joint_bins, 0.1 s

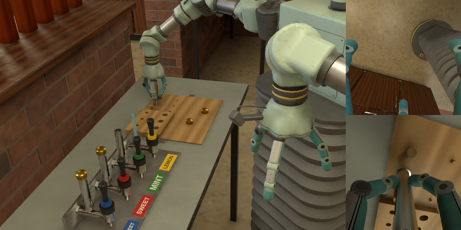R joints 77 95 -119 69 -87 61 15, 210 -731 45, 0 0 -100, -44 90 0, 18, tips 0 -16 146, 15 9 147, -14 9 146. L joints 102 48 -79 120 -119 129 -61, 399 213 354, 0 0 -100, 0 -100 0, 142, tips 0 82 147, 71 -41 147, -71 -41 147. Torso joints 460. Base. Camera 862 665 849, -40 -76 -51, -87 50 -6

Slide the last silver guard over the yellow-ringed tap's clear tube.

128 128 128 128 128 128 128 3 128 128 128 128 128 128 128 128 128 128 128 128 128 128 128 128 255 128 128 128 128 128 128 128 128 128 128 128 128 128
